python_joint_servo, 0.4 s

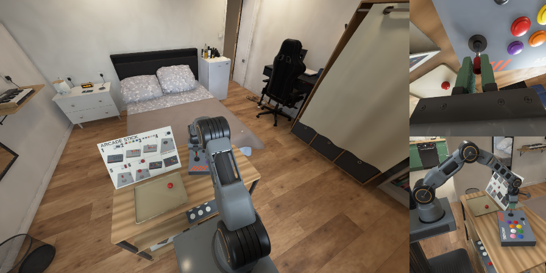R joints 6 50 83 0 47 16, 588 -58 130, -1 0 -100, -38 -93 1, 13. Torso joints 503. Base. Camera 16 133 817, 68 -30 -67, -40 -92 0
arm.servo_j([0.107, 0.867, 1.457, -0.006, 0.824, 0.286])
arm.gripper.move(0.013)
torso.move(0.503)
base.move(0.000, 0.000, 0.000)

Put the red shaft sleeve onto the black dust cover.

arm.servo_j([0.107, 0.883, 1.456, -0.006, 0.808, 0.286])
arm.gripper.move(0.000)
